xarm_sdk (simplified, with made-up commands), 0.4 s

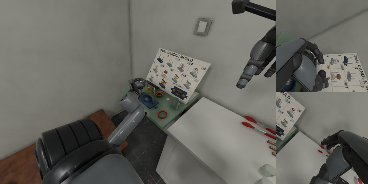R 501 69 394, 0 0 -100, 100 0 0, 96, tips 17 -13 122, 29 106 124, 6 107 125, -18 107 121. L 488 464 186, 100 0 3, -1 -95 32, 6, tips 17 -31 107, 25 -62 109, 6 -44 75, -13 -40 67. Camera 105 66 542, 49 60 -63, 77 -64 0
right.set_servo_cartesian([501.0, 68.7, 393.6, -179.9, 0.0, 90.0])
right.set_gripper_position(850)
right.move_thumb(16.8, -12.7, 121.9)
right.move_index(29.1, 105.9, 123.5)
right.move_middle(5.6, 107.0, 124.6)
right.move_ring(-18.0, 106.8, 121.1)
left.set_servo_cartesian([487.8, 464.0, 185.6, 85.4, -71.2, 94.4])
left.set_gripper_position(50)
left.move_thumb(17.1, -30.7, 107.3)
left.move_index(25.3, -62.1, 109.2)
left.move_middle(5.6, -43.7, 74.7)
left.move_ring(-13.1, -40.2, 66.5)

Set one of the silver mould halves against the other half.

right.set_servo_cartesian([500.6, 68.5, 393.9, -180.0, 0.0, 89.9])
left.set_servo_cartesian([487.5, 464.0, 185.9, 85.2, -71.3, 94.6])
left.set_gripper_position(114)
left.move_thumb(17.1, -24.7, 114.3)
left.move_index(26.3, -72.1, 119.2)
left.move_middle(5.6, -44.7, 85.7)
left.move_ring(-13.1, -40.2, 66.6)
